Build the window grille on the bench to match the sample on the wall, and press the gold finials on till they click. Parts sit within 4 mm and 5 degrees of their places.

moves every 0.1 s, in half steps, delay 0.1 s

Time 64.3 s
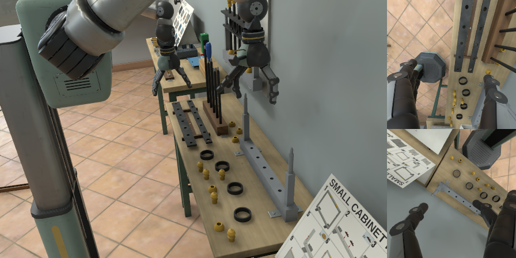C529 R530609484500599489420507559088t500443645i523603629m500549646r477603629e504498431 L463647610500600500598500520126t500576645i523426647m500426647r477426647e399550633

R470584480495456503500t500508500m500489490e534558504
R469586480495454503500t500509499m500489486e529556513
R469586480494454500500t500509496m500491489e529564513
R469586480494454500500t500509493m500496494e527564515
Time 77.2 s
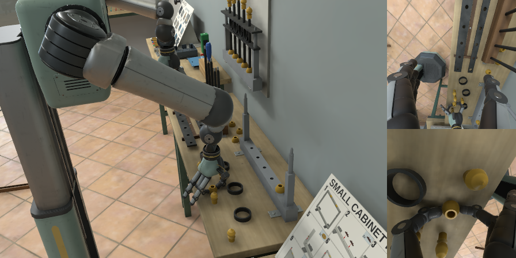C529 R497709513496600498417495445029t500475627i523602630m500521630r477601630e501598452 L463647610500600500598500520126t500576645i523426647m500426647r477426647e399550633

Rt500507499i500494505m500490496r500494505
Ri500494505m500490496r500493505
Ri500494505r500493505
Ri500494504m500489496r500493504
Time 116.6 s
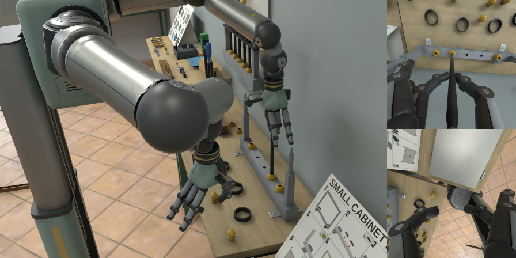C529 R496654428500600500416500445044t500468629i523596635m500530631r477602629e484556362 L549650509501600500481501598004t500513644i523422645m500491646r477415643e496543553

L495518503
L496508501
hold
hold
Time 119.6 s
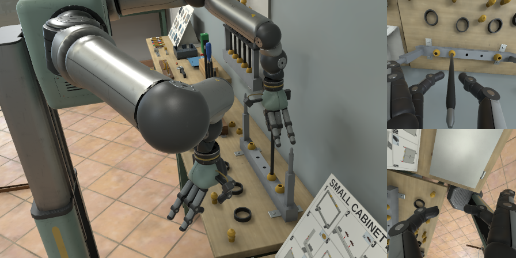C529 R496654428500600500417500445044t500468629i523596635m500530631r477602629e484556362 L549648509501600499481501598027t500523645i523401632m500478647r477401632e496543553

L497414501
L496422501
L497440503
L497464503e497476491
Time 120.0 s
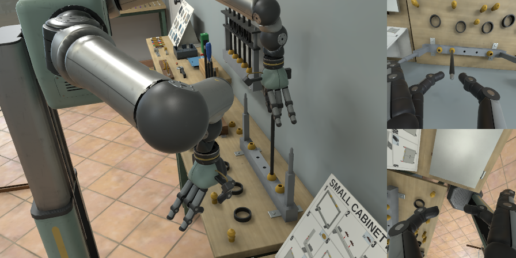C529 R495654428500600500416500445044t500468629i523596635m500530631r477602629e484556362 L549630509501600499482501598027t500523645i523401632m500478647r477401632e495533556

L497484503
hold
hold
hold
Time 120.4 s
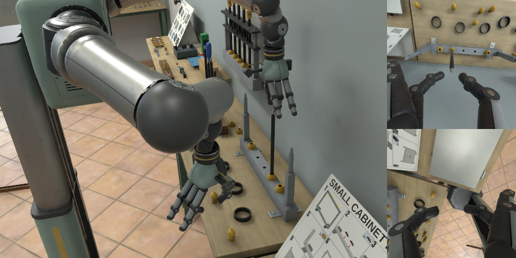C529 R496654428500600500416500445044t500468629i523596635m500530631r477602629e484556362 L549625509501600500481501598027t500523645i523401632m500478647r477401632e494529555

hold
Lt500501501m500499500
Lt500512504m500489503
Lt500530505m500470504
Lt500545501m500456501
Lt500543497m500459497
Lm500473495
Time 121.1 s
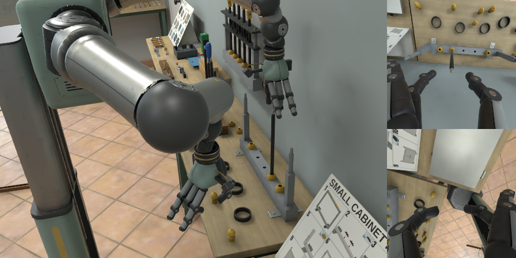C529 R495654428500600500417500445044t500468629i523596635m500530631r477602629e484556362 L549625509501600500481501598075t500546650i523401632m500453651r477401632e494529555

Lt500517495
hold
Lt500503498
L491502510500502500500t500498499i500497497m500502500r500497497
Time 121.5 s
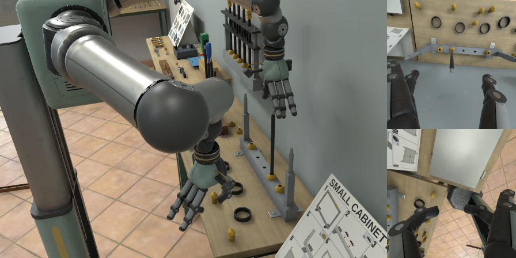C529 R496654428500600500416500445044t500468629i523596635m500530631r477602629e484556362 L549625509501600500481501598126t500575646i523401632m500427647r477401632e494529555

L475514526500504500500t500494500m500506500
L457528545499504497500t500491500m500509500
L443538562499506497500t500490500m500511500
L436542570499508497500t500490500m500511500r500496496
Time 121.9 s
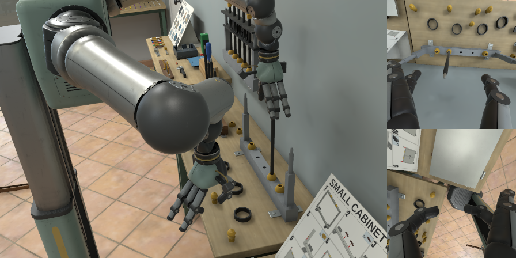C529 R496655428500600500416500445044t500468629i523596635m500530631r477602629e484556362 L545629514501600500484501599120t500570645i523401633m500432647r477402633e493530563

L433544574499510497500t500492500m500511500
L434544570499510497500t500493500m500511500e471510579
L434544570499508497500t500494500m500511500
L437542568499508497500t500494499m500511499
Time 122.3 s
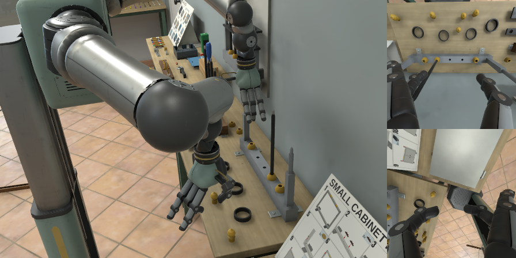C529 R495654428500600500417500445044t500468629i523596635m500530631r477602629e484556362 L531639529504600498490502600096t500560646i523402633m500446647r477402633e487533583

L434544572499508497500t500493499m500511494
L438546573499508497500t500492499m500511490
L443546575499508497500t500492500m500511487
L454550576499508497500t500491497m500510489e450538566
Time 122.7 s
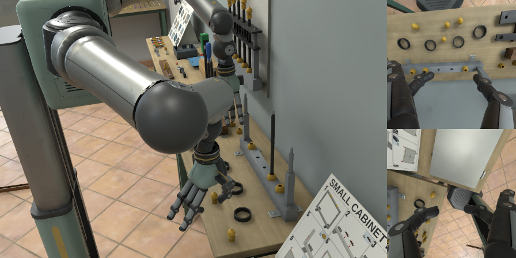C529 R496654428500600500416500445044t500468629i523596635m500530631r477602629e484556361 L517649544506600497497503600074t500553645i523402633m500460642r477402633e478537599

L469552580499510496500t500491494m500504493e451546558
L487556584501510498500t500490491m500503497e449554556
L503558585499508497500t500491488e453550542
L514558584499508497500t500490489
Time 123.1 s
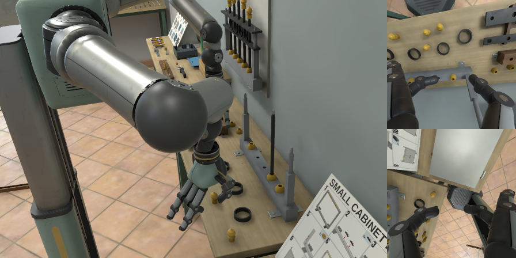C529 R495654428500600500416500445044t500468629i523596635m500530631r477602629e484556361 L510660561507600496504504600055t500542640i523402633m500469631r477402633e467547613

L522556584499508496500t500491496m500506498r500496497e471544520
L523556582499508496500t500504504m500501500r500496496e474542517
L521556582499508496500t500503501r500496496
L523556582499508496500t500500497
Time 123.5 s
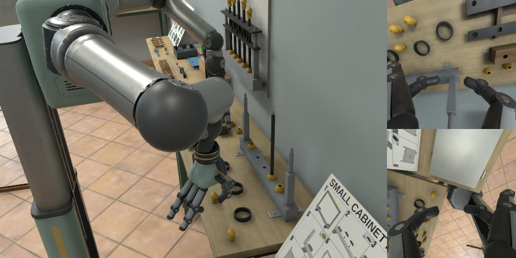C529 R495654428500600500417500445044t500468629i523596635m500530631r477602629e484556361 L514674580509599494510505599042t500532632i523402633m500472630r477400631e459556618

L523556582499508496500t500496497m500505498r500499499
L523556580499508497500t500489496i500499499m500516493r500504503
L523556582499508497500t500499498i500496496m500499500r500499500
L529556576501506496500t500500499i500497498
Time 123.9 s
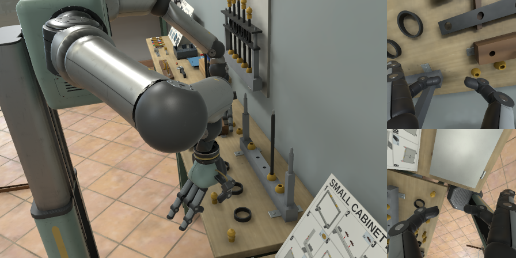C529 R495654428500600500417500445044t500468629i523596635m500530631r477602629e484557361 L519687598510599493516506598037t500531630i523402633m500476629r477399630e459562617

L542554561501504496500i500497498
L552548543501504498500i500496496
L547538525501502498500i500497497
L535524509i500496497
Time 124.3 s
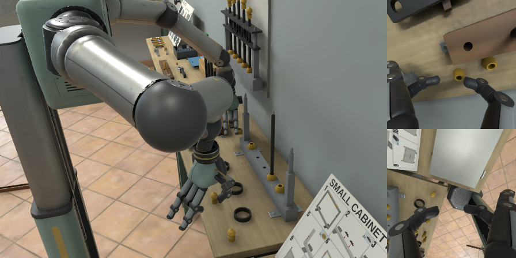C529 R495654428500600500416500445044t500468629i523596635m500530631r477602629e484557361 L528699612511599492521506598042t500531629i523400632m500471630r477397629e466574608

L516508503
hold
L497496501i500499499
hold
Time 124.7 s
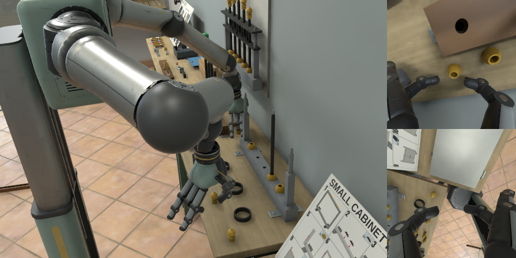C529 R496654428500600500417500445044t500468629i523596635m500530631r477602629e484557361 L533702613512599492521505598043t500531629i523398629m500471630r477397629e470579602

hold
hold
L499498497
L499498496
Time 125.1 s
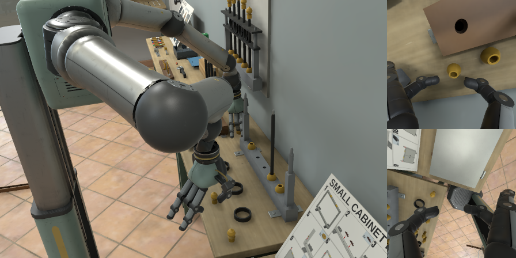C529 R495654428500600500416500445044t500468629i523596635m500530631r477602629e484557361 L533702613512599492521505598043t500532629i523397629m500471630r477397629e470579602

hold
hold
L497500501t500498500
L497510503t500495500m500504500
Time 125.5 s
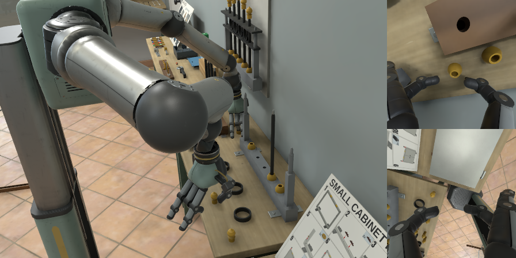C529 R495654428500600500417500445044t500468629i523596635m500530631r477602629e484557361 L534702613512599492521505598043t500532629i523397629m500471630r477397629e470579602

L497522503t500494500m500505500
L497528501m500505500
L497528501t500496499m500505500
L496522499m500505500e504536461
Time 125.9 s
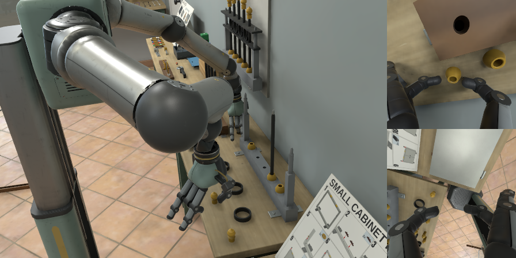C529 R495654428500600500416500445044t500468629i523596635m500530631r477602629e484557361 L534707614512599492521505598034t500527629i523397629m500475630r477397629e471584598

L496512499t500498500m500505500
Lt500498500m500505500
L497504497t500500501m500499500
Lt500501500i500501501m500504498r500502501
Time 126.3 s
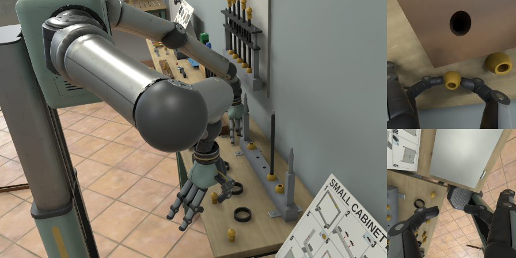C529 R495654428500600500416500445044t500468629i523596635m500530631r477602629e484556362 L534709614512599493521505598027t500524628i523397629m500479631r477397629e471588593

Lt500498499i500505505m500508496r500505504
Lt500496499i500506505m500512495r500506505
Li500506505m500510496r500506505
Lt500494499i500508507m500510496r500506505
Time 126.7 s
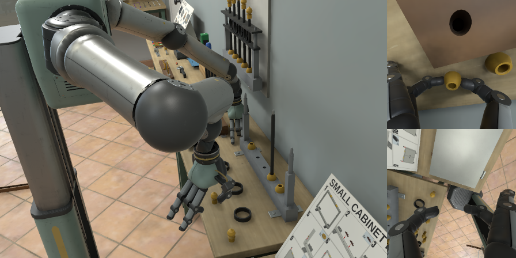C529 R495654428500600500416500445044t500468629i523596635m500530631r477602629e484556362 L534710614512599493521505598025t500524627i523400632m500481629r477401632e471588593

Li500508506m500510496r500506505
Li500508506r500507504
Li500507505r500507504
Lr500506504
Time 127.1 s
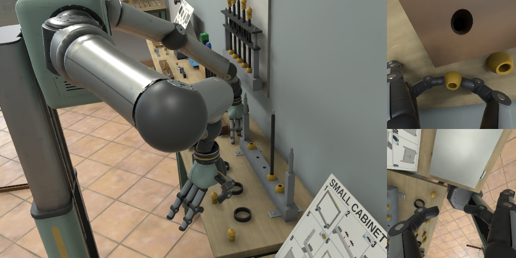C529 R495654428500600500416500445044t500468629i523596635m500530631r477602629e484556362 L534710614512599492521506598024t500524627i523403634m500482630r477408638e471589593

Lr500507504
hold
hold
L496486501t500493498i500507505r500507504
L492466500
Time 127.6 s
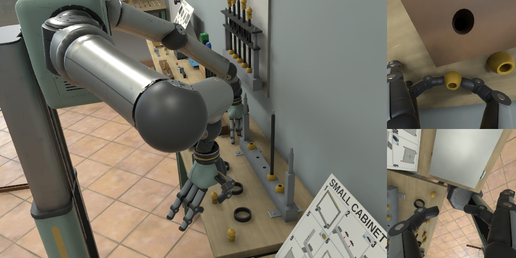C529 R495654428500600500416500445044t500468629i523596635m500530631r477602629e484556362 L534710613512599491521506598024t500524627i523404635m500482630r477413641e471589592

L478448491i500507504r500506503
L463436478i500506504r500503501e456438583
L444434464e444444579
L432440450i500505503r500502500e444448566
